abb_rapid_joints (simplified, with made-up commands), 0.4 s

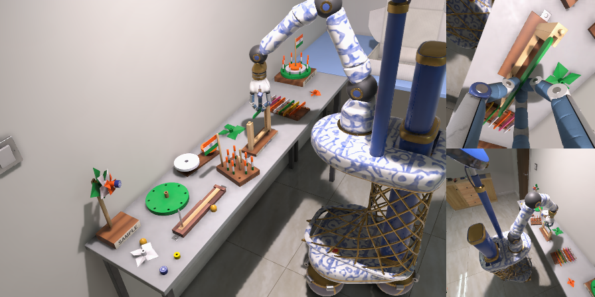R joints 2 20 16 114 -7 46 18, 459 83 185, 1 1 -100, 100 0 1, 0, tips 0 -9 146, 5 4 145, -5 4 145. Torso joints 525. Base. Camera -322 1402 1106, 49 -64 -59, -83 -54 -11
MoveAbsJ [1.7,19.5,15.5,114.4,-6.8,46.1,17.7], v10, fine, tool0;
g_MoveTo 0.0;
Set_thumb [0.0,-8.7,145.5];
Set_index [5.4,4.1,144.6];
Set_middle [-4.6,4.0,145.3];
Set_torso [525.0];
Set_base [0.0,0.0,0.0];

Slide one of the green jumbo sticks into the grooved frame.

MoveAbsJ [0.9,23.7,14.8,112.4,-7.2,44.5,19.2], v60, fine, tool0;
g_MoveTo 36.3;
Set_thumb [0.0,18.2,126.6];
Set_index [-25.5,-14.3,114.6];
Set_middle [26.6,-15.4,113.6];
Set_base [0.0,0.1,0.0];
